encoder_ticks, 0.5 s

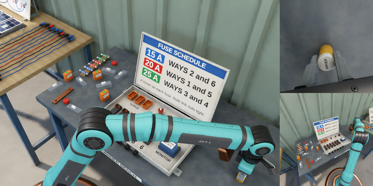R joints 71 22 77 0 80 -146, 324 -777 37, 0 0 -100, -97 26 0, 30. Camera -330 -598 1032, 67 26 -70, 35 -94 -1
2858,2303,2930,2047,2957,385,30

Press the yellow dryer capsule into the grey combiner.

2841,2280,2914,2046,2995,403,0
